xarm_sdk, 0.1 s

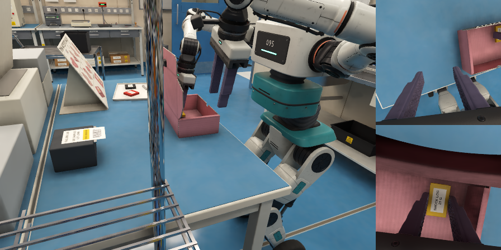R 493 -57 25, 17 0 -99, 1 -100 0, 37. L 465 252 202, -1 -26 -97, -3 -97 26, 56. Base. Camera 745 838 431, -28 -85 -45, -95 30 3
right.set_servo_cartesian([492.9, -56.6, 25.1, 179.8, -9.7, 0.8])
right.set_gripper_position(245)
left.set_servo_cartesian([465.2, 251.9, 201.6, 164.9, 0.1, -1.6])
left.set_gripper_position(372)
base.move(0.0, 0.0, 0.0)

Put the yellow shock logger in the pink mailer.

right.set_servo_cartesian([493.7, -57.5, 17.4, 179.9, -9.9, 0.9])
right.set_gripper_position(207)
left.set_servo_cartesian([465.2, 251.9, 201.5, 164.8, 0.1, -1.6])
base.move(0.0, 0.1, 0.0)
